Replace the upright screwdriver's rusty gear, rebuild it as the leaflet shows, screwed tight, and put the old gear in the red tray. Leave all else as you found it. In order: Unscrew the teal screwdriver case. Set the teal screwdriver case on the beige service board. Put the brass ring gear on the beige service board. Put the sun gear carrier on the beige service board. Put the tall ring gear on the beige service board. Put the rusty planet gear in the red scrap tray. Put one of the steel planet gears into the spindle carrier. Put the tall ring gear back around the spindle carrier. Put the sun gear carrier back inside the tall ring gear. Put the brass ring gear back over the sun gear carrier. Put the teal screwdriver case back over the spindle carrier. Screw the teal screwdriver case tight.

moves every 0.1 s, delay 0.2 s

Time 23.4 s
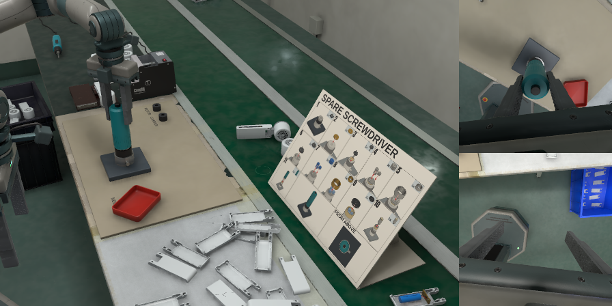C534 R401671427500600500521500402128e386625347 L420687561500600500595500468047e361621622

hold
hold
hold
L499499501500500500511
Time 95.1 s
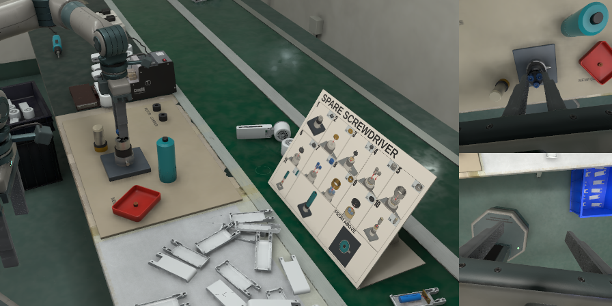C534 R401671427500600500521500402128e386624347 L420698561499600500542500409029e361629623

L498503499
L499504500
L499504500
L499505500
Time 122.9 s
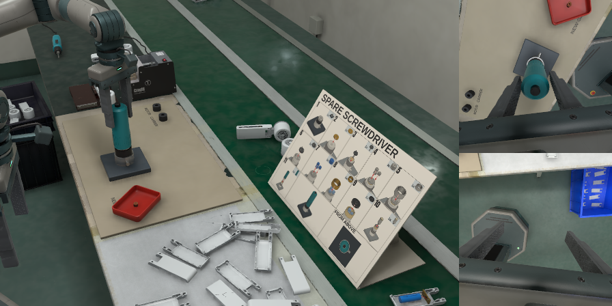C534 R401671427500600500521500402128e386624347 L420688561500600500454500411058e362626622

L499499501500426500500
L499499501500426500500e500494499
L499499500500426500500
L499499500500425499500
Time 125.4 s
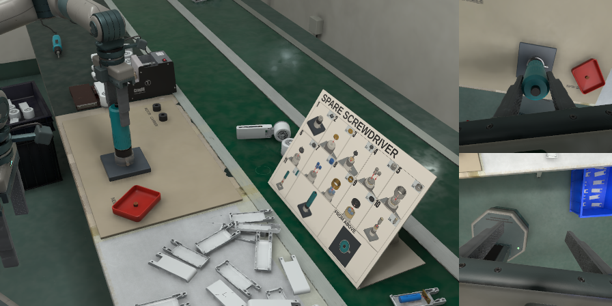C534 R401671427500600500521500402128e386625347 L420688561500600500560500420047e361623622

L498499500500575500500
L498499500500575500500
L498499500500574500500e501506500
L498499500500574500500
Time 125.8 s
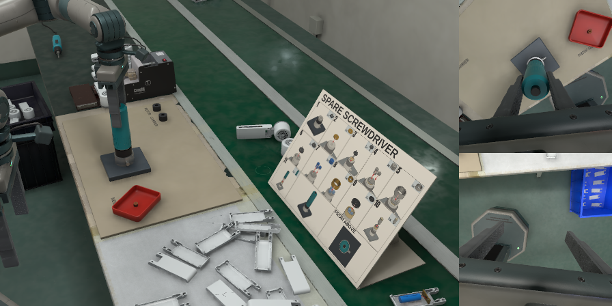C534 R401671427500600500521500402128e386624347 L420688561500600500483500401047e361625622

L498499500500574500500e501505500
L498499501500575500500
L498499501500575500500e501502499
L499499501500575500500
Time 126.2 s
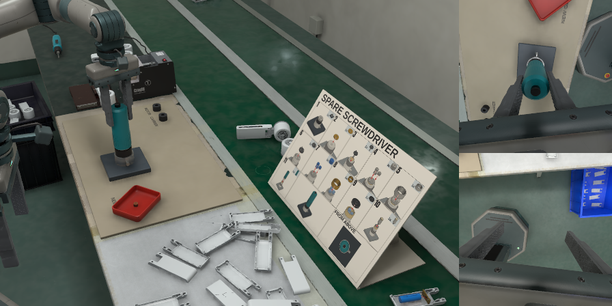C534 R401671427500600500521500402128e386624347 L420688561500600500412500453047e362627622

L499499501500574500500
L499499501500574500500
L499499501500574500500e502505499
L499499501500575500500
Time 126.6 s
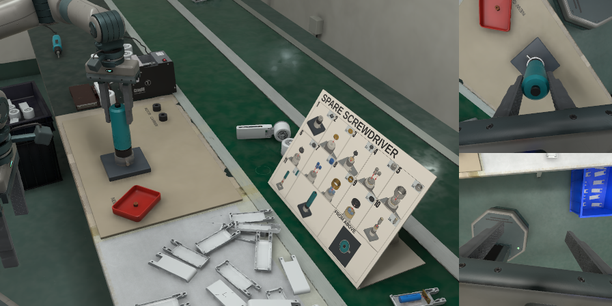C534 R401671427500600500521500402128e386625347 L420688561500600500405500532047e362628622

L499499501500575500500
L499499501500575500500e501502499
L499499501500574500500
L499499501500571500500
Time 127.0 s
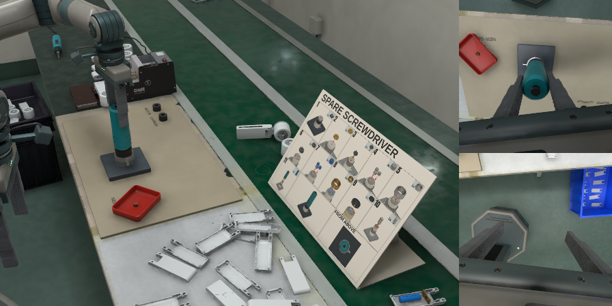C534 R401671427500600500521500402128e386624347 L420688561500600500458500591047e362629622

L499499500500552500500
hold
L499499500500513500500
hold
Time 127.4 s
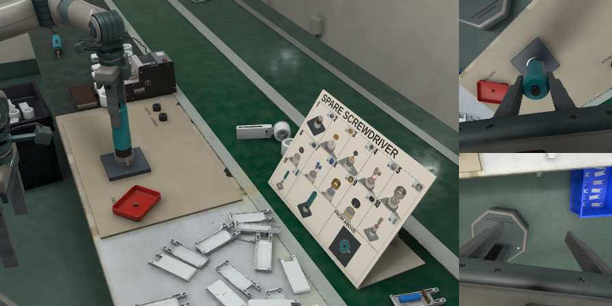C534 R401671427500600500521500402128e386625347 L420688561500600500516500599047e362630622

hold
hold
L499499500500500500511
hold
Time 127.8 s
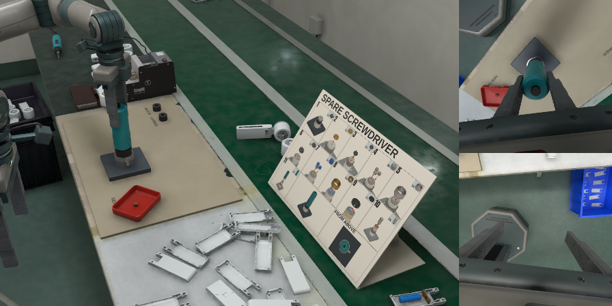C534 R401671427500600500521500402128e386625347 L420688561500600500523500597047e362630622

hold
hold
L499499501500496500500
L499499501500477500500
L499499501500456500500e501498499
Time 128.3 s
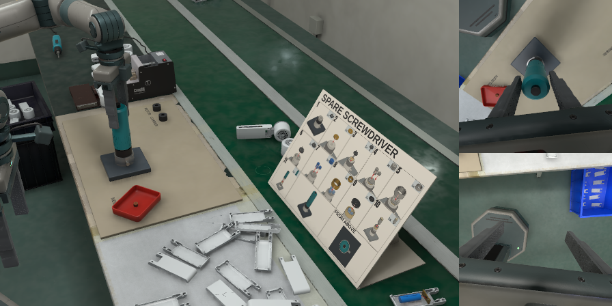C534 R401671427500600500521500402128e386625347 L420688561500600500523500597058e362630622

L499499500500439500500
L499499500500430500500
L499500500500427500500e501497499
L499500500500426500500
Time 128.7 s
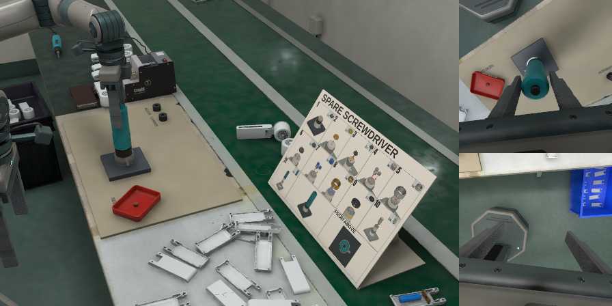C534 R401671427500600500521500402128e386624347 L420688561500600500486500599058e362630622

L499499500500426500500
L498499500500426500500e500494499
L499499500500425500500
L499499501500425500500
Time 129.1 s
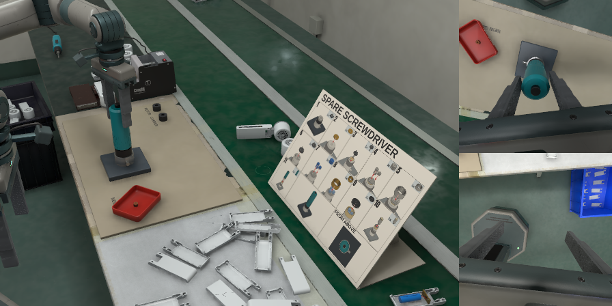C534 R401671427500600500521500402128e386624347 L420688561500600500414500551058e362628622

L499499501500425500500
L499499500500426500500e501497499
L498499500500426500500
L499499500500426500500
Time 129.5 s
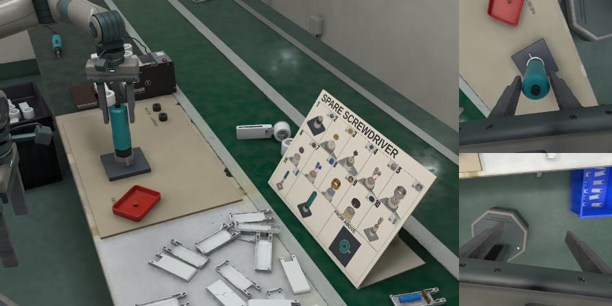C534 R401671427500600500521500402128e386625347 L420688561500600500404500472058e362627622

L499500500500425500500e500494499
L499500500500425500500
L499499500500425500500
L499498500500426500500
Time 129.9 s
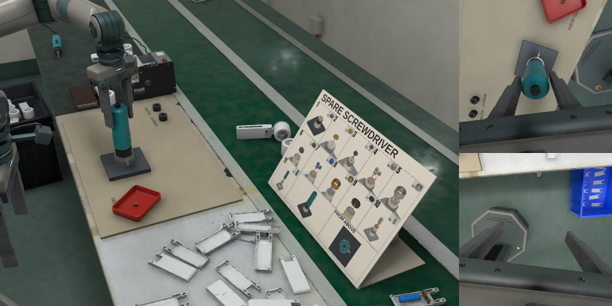C534 R401671427500600500521500402128e386624347 L420688561500600500445500416058e361626622

L499499501500426500500e500497500
L499499501500426500500
L499499501500425500500e500494499
L499499500500425499500
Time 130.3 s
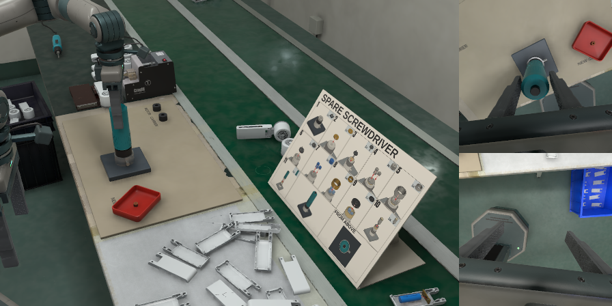C534 R401671427500600500521500402128e386625347 L420688561500600500523500403058e361624622

L499499500500425499500
L499499500500429499500
L499499500499448500500e500495499
hold
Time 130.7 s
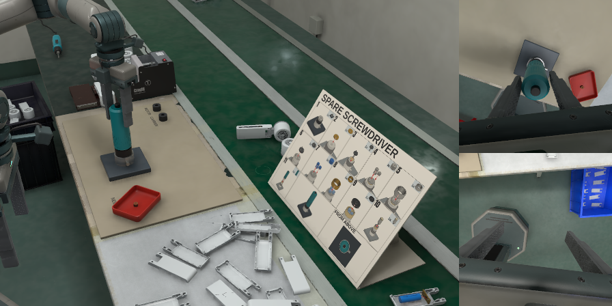C534 R401671427500600500521500402128e386625347 L420688561500600500587500450058e361623622

hold
L499499500500496500500
hold
hold
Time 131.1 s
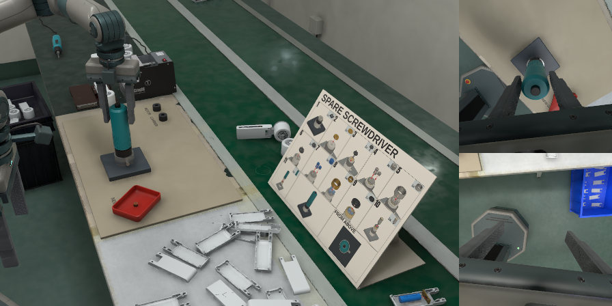C534 R401671427500600500521500402128e386625347 L420688561500600500600500493058e361621622

hold
L499499501500500500460
L499499501500500500460
L499499501500500500460
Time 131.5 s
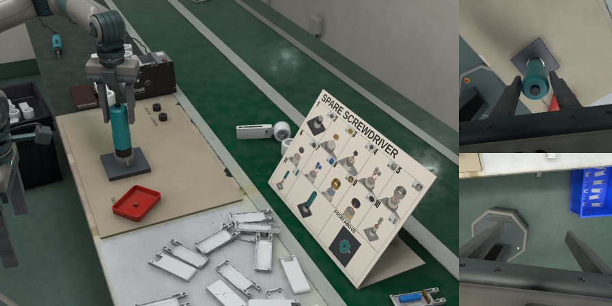C534 R401671427500600500521500402128e386625347 L420688561500600500600500494058e361621622

L499499500500500500490
L499499500500504500490
L499499500500523500490
L499499500500544500500
L499499500500562500500
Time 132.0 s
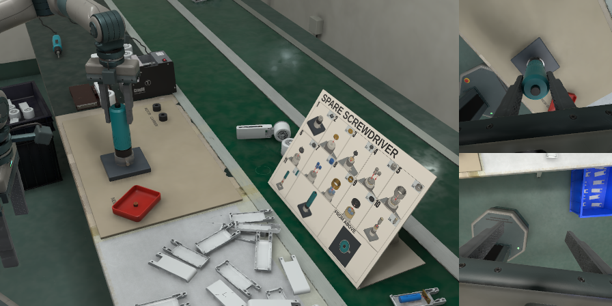C534 R401671427500600500521500402128e386625347 L420688561500600500600500492047e361621622

L499499500500570500500e501505500
L499499500500573500500
L499499500500574500500
L499499500500574500500
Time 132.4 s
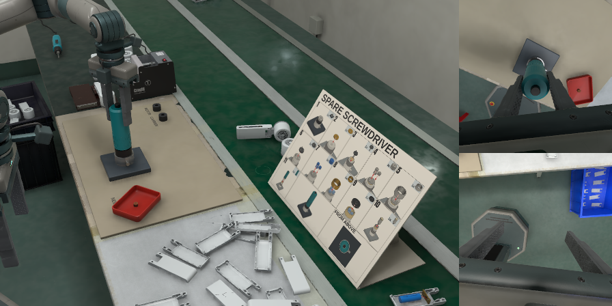C534 R401671427500600500521500402128e386625347 L420688561500600500581500442047e361623622

L499499500500574500500e501505500
L499499500500574500500
L499499500500575500500
L499499500500575500500
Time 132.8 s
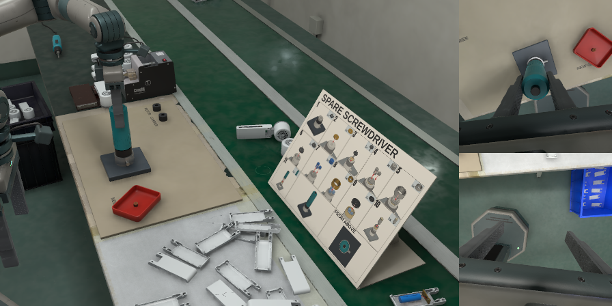C534 R401671428500600500521500402128e386625347 L420688561500600500504500400047e361625622

L499499500500575500500e502506499
L499499500500575500500
L499499500500574500500
L499499500500574500500e502502498
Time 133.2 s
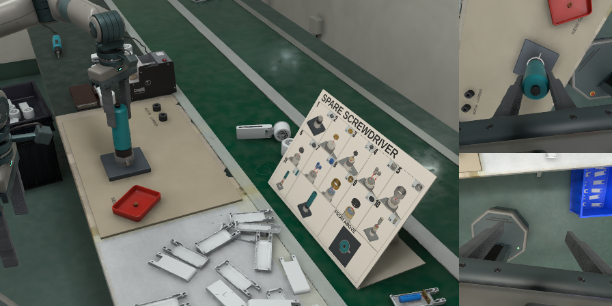C534 R401671427500600500521500402128e386625347 L420688561500600500438500422047e361626622

L499499500500574500500
L499499500500575500500
L499499500500575500500
L499499500500575500500e502504499
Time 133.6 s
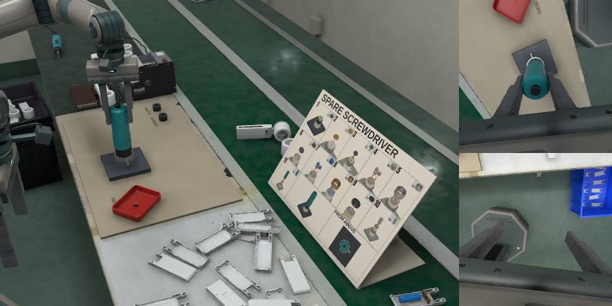C534 R401671427500600500521500402128e386625347 L420688561500600500400500501047e362628622

L499499500500575500500
L499499500500575500500
L499499500500574500500
L499499500500574500500e501502499
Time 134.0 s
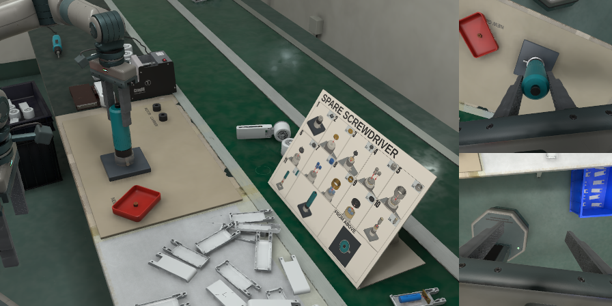C534 R401671427500600500521500402128e386624347 L420688561500600500426500567047e362629622

L499499500500571500500
L498499500500552500500
L499499500500530500500
hold
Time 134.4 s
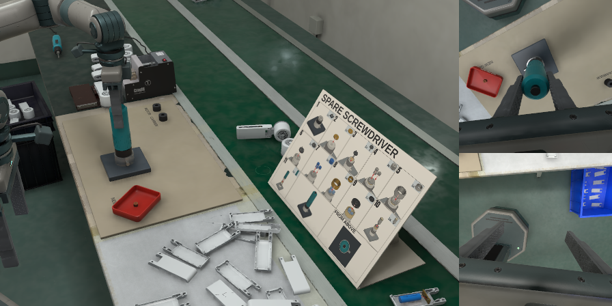C534 R401671427500600500521500402128e386624347 L420688561500600500496500600047e362630622

hold
hold
hold
L499499501500500500511
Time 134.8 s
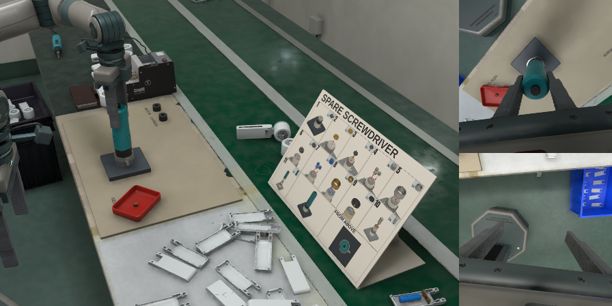C534 R401671427500600500521500402128e386625347 L420688561500600500522500598047e362630622

hold
hold
hold
L498499500500497500500
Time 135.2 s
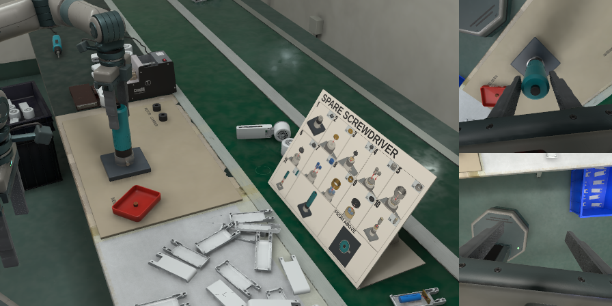C534 R401671427500600500521500402128e386625347 L420688561500600500522500597058e362630622

L498499500500478500500
L498499500500456500500
L499500500500438500500e501498499
L499500500500430500500
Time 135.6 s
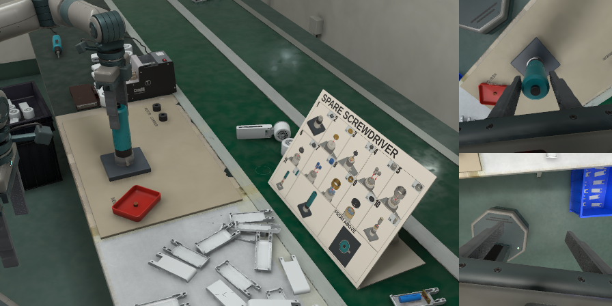C534 R401671427500600500521500402128e386625347 L420688561500600500511500599058e362630622

L499499500501427500500
L499499500501426500500e501497499
L499499500500426500500
L499499500500426500500
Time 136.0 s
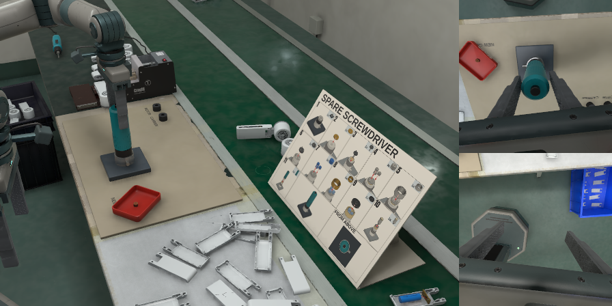C534 R401671427500600500521500402128e386624347 L420688561500600500441500581058e362629622

L499499501500426500500e500494499
L499499501500425500500
L499499501500425500500
L499499500500425500500
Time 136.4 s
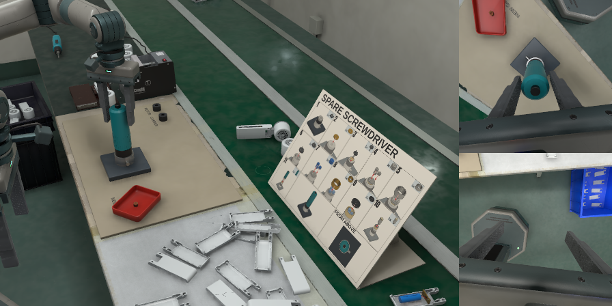C534 R401671427500600500521500402128e386624347 L420688561500600500401500513058e362628622

L499500500500426500500
L499500500500426500500e501497499
L499499500500426500500
L499499500500425500500
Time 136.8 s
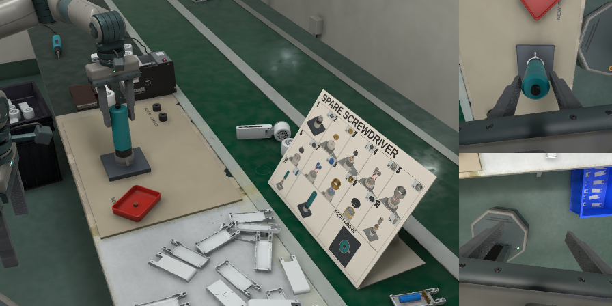C534 R401671427500600500521500402128e386625347 L420688561500600500429500429058e361627622

L499499500500425500500e500493499
L499499500500425500500
L499499500500426500500
L499499500500426500500
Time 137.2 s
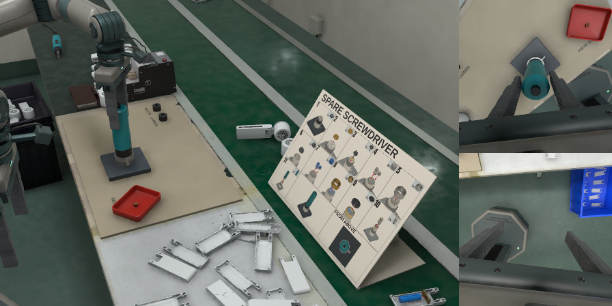C534 R401671427500600500521500402128e386624347 L420688561500600500493500400058e361626622

L499499500500426500500
L499499500500425500500e500494499
L499499501500425500500
L499499501500429500500
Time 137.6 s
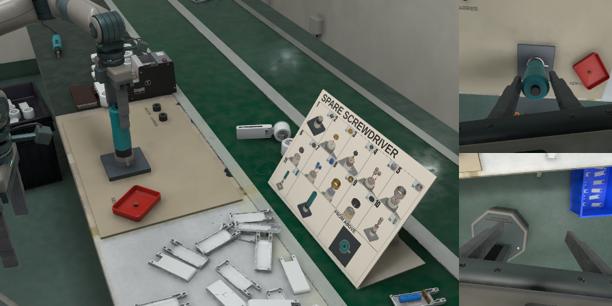C534 R401671427500600500521500402128e386625347 L420688561500600500568500426058e361624622

L498499500500448499500
L498499500
hold
L499499501500496500500
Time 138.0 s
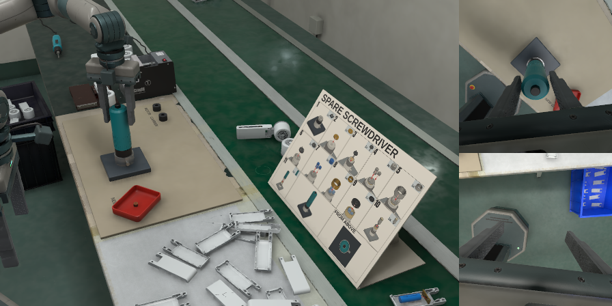C534 R401671427500600500521500402128e386625347 L420688561500600500599500487058e361622622

hold
hold
L499499500500500500460
L499499500500500500460
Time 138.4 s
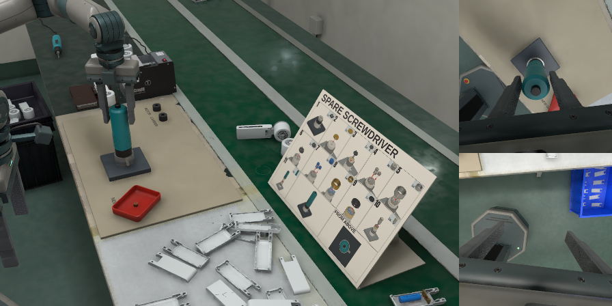C534 R401671427500600500521500402128e386625347 L420688561500600500600500494058e361622622

L499499500500500500460
hold
L499499500500500500460
L499499500500500500490
L499499500500503500490
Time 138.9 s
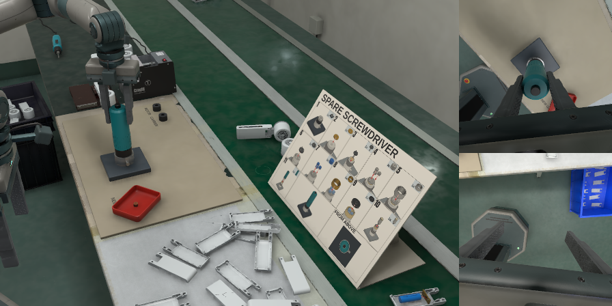C534 R401671427500600500521500402128e386625347 L420688561500600500600500494047e361622622

L499500500500521500490
L499500500500542500500e501504500
L499500500499559500500
L499500500500567500500
L499500500500569500500e501505500
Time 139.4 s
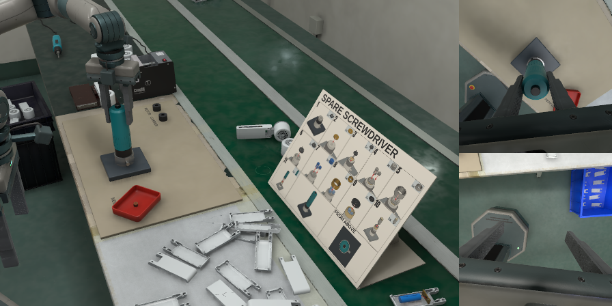C534 R401671427500600500521500402128e386625347 L420688561500600500597500476047e361623622

L499500500500570500500
L498500500500570500500
L498500500500571500500
L498500500500571501500e502505499
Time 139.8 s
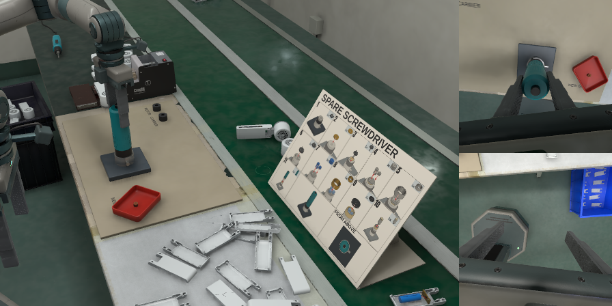C534 R401671427500600500521500402128e386625347 L420688561500600500556500417047e361624622

L498500500500571501500
L498500500500571501500
L498500500500571501500e502503498
L498500500500571501500
